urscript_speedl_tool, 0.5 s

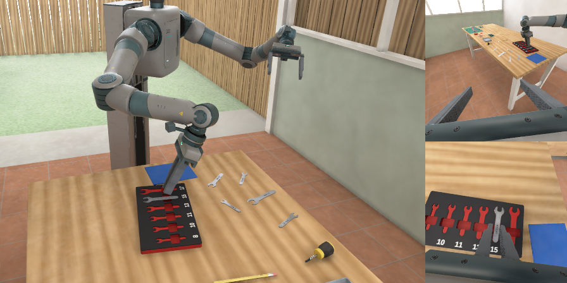R -113 638 1018, -41 91 -9, -23 0 97, 19. L 340 434 1675, -11 53 -84, -99 -10 7, 128. Camera 692, 2 42 91, 100 -4 0

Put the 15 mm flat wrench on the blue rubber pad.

speedl(in_tool([0.001, 0.002, 0.002, 0.00, 0.00, 0.00]), a=5) # right
rq_move(218) # right
speedl(in_tool([0.000, 0.000, 0.000, 0.00, 0.00, 0.00]), a=5) # left
rq_move(0) # left
